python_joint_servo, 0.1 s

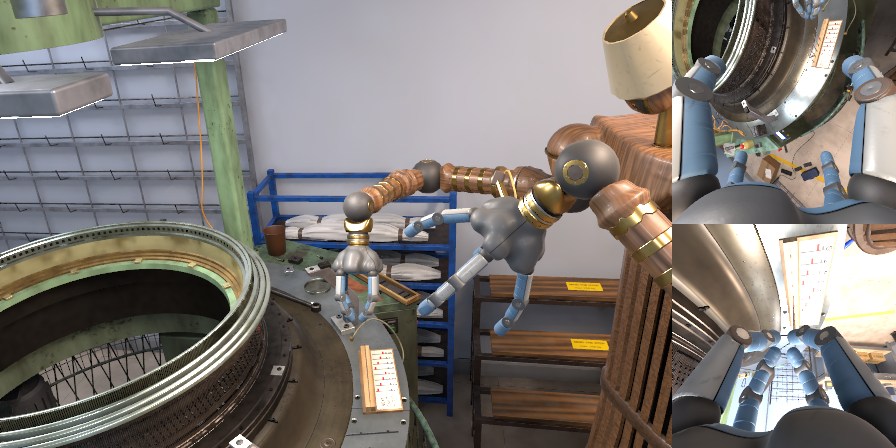R joints 54 85 -83 107 95 -73 -68, 707 -164 181, 15 42 -89, -51 81 30, 20, tips 0 -20 179, 20 0 179, 0 20 178, -19 0 179. L joints 68 92 -45 119 -75 88 -78, 602 256 510, 48 -43 -76, -70 -71 -4, 195, tips 0 110 179, 110 0 179, 0 -110 179, -110 0 179. Torso joints 541. Camera 906 1032 996, -12 -90 -41, -98 17 -7
right.servo_j([0.949, 1.475, -1.453, 1.862, 1.662, -1.267, -1.193])
right.gripper.move(0.020)
right.move_thumb(0.000, -0.020, 0.179)
right.move_index(0.020, 0.000, 0.179)
right.move_middle(0.000, 0.020, 0.178)
right.move_ring(-0.019, 0.000, 0.179)
left.servo_j([1.180, 1.611, -0.786, 2.083, -1.309, 1.539, -1.354])
left.gripper.move(0.195)
left.move_thumb(0.000, 0.110, 0.179)
left.move_index(0.110, 0.000, 0.179)
left.move_middle(0.000, -0.110, 0.179)
left.move_ring(-0.110, 0.000, 0.179)
torso.move(0.541)

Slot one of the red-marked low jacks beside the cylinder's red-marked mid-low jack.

right.servo_j([0.952, 1.446, -1.443, 1.835, 1.727, -1.307, -1.316])
right.gripper.move(0.021)
right.move_thumb(0.000, -0.021, 0.179)
right.move_middle(0.000, 0.020, 0.179)
